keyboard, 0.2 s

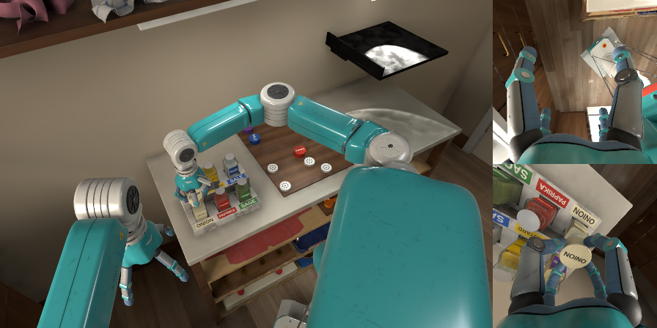R -192 763 553, 0 100 1, -97 1 -25, 39, tips 0 -25 122, 26 0 123, 0 28 122, -27 0 122. L -214 571 255, 0 100 0, 36 0 93, 126, tips 0 73 123, 73 0 123, 0 -73 123, -73 0 123. Base. Camera 1659, -4 75 66, 100 5 0

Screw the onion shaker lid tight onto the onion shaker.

R> f4 x15 index 1 1 1 ring 1 1 0
